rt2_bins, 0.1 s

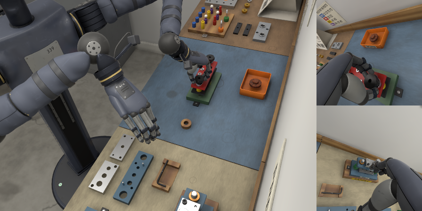R 573 37 312, 0 0 -100, 100 0 0, 96, tips 15 -12 123, 21 106 124, 4 106 125, -13 107 122, -28 104 102. L 442 413 114, 0 0 -100, -35 -94 0, 30, tips 16 -25 124, 24 -69 125, 6 -70 125, -10 -40 59, -21 -40 54. Camera 1002 -218 915, -54 40 -74, 68 73 -10

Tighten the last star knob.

0 128 128 128 128 128 128 0 128 128 128 128 128 128 128 128 128 128 128 128 128 128 128 128 128 129 128 128 88 215 128 128 129 128 128 128 128 128 128 128 128 128 128 128 128
